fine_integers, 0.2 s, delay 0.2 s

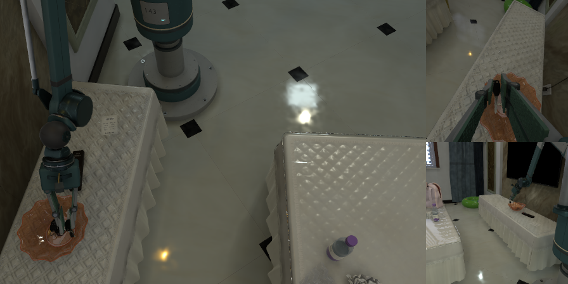R 1091 -111 172, 63 4 -77, 33 -92 22, 20. Camera 1371 394 1288, -50 -5 -87, -11 99 1
109107,-11114,17243,28070,6052,10122,1950

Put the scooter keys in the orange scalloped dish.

108494,-14695,9965,27992,5472,9984,14
